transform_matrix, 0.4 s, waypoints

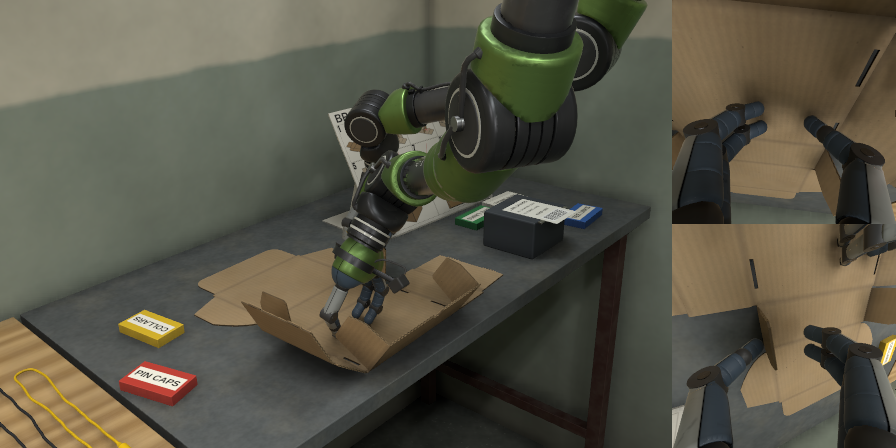R 560 -134 63, 6 38 -92, 9 92 38, 45, tips 0 -32 146, 12 30 147, -12 30 147. L 482 22 20, 22 -7 -97, 11 99 -5, 41, tips 0 31 144, 12 -30 146, -12 -26 146. Base. Camera -101 785 575, 57 -73 -38, -80 -60 -5
right matrix: -0.995 0.086 0.057 0.560 0.101 0.920 0.379 -0.134 -0.020 0.383 -0.924 0.063; gripper: 0.045; thumb: 0.000 -0.032 0.146; index: 0.012 0.030 0.147; middle: -0.012 0.030 0.147
left matrix: -0.970 0.109 0.218 0.482 0.095 0.993 -0.075 0.022 -0.225 -0.052 -0.973 0.020; gripper: 0.041; thumb: 0.000 0.031 0.144; index: 0.012 -0.030 0.146; middle: -0.012 -0.026 0.146
base: 0.000 0.000 0.000

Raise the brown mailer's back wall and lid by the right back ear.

right matrix: -0.995 0.091 0.039 0.559 0.099 0.923 0.371 -0.145 -0.002 0.373 -0.928 0.060; index: 0.012 0.029 0.147
left matrix: -0.969 0.117 0.217 0.481 0.099 0.991 -0.092 0.022 -0.226 -0.068 -0.972 0.007; gripper: 0.026; thumb: 0.000 0.027 0.145; index: 0.012 -0.025 0.145
